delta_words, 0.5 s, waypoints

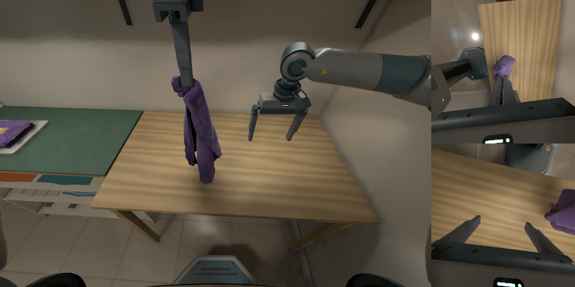R 195 414 403, 0 100 0, -100 0 0, 128. L -65 173 354, 0 100 0, 0 0 100, 4. Base. Head 0 48. Camera 626, 0 75 67, 100 0 0

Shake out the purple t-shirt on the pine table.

R up 1 tipaway 0 L right 1 up 44 open 2 B500500500 E500500
